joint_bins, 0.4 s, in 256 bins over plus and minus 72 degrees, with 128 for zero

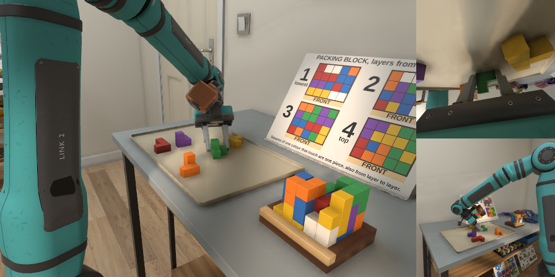R joints -14 5 118 -26 94 149, 530 16 23, -43 -56 -70, 79 -61 0, 43. Camera -19 -463 321, 68 64 -35, 68 -73 0

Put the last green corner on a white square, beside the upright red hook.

132 125 127 131 130 121 76
